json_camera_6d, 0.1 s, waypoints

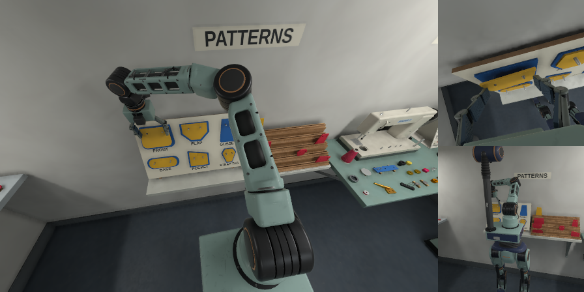R -312 -59 697, -4 50 87, 99 -13 12, 111. Base. Head -10 48. Camera 773, 0 -67 -74
{"arm": {"position": [-0.312, -0.059, 0.697], "rotation": [-0.168, -0.859, 0.485, 0.985, -0.126, 0.118], "gripper": 0.111}, "base": [0.000, 0.000, 0.000], "head": [-0.176, 0.837]}

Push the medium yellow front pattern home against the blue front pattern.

{"arm": {"position": [-0.314, -0.062, 0.706], "rotation": [-0.170, -0.857, 0.487, 0.985, -0.127, 0.119], "gripper": 0.111}, "base": [0.000, 0.000, 0.000], "head": [-0.171, 0.838]}
